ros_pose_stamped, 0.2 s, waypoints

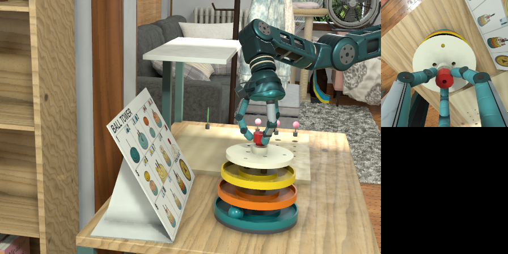R 509 435 212, 0 0 -100, 48 -88 0, 32, tips 0 -25 152, 21 12 152, -21 12 152. Base. Camera 431 1729 585, 18 -95 -27, -98 -20 3
pose: {position: {x: 0.5088, y: 0.4354, z: 0.2120}, orientation: {x: 0.969, y: 0.246, z: 0.000, w: 0.002}}
gripper: {position: 0.0324}
thumb: {thumb_x: 0.0000, thumb_y: -0.0248, thumb_z: 0.1523}
index: {index_x: 0.0212, index_y: 0.0122, index_z: 0.1520}
middle: {middle_x: -0.0210, middle_y: 0.0121, middle_z: 0.1524}
base: {forward: 0.0000, left: 0.0000, turn_left: 0.000}

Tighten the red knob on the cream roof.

pose: {position: {x: 0.5088, y: 0.4356, z: 0.2123}, orientation: {x: 0.959, y: 0.284, z: 0.001, w: 0.002}}
gripper: {position: 0.0160}
thumb: {thumb_x: 0.0000, thumb_y: -0.0188, thumb_z: 0.1496}
index: {index_x: 0.0136, index_y: 0.0077, index_z: 0.1484}
middle: {middle_x: -0.0114, middle_y: 0.0065, middle_z: 0.1477}
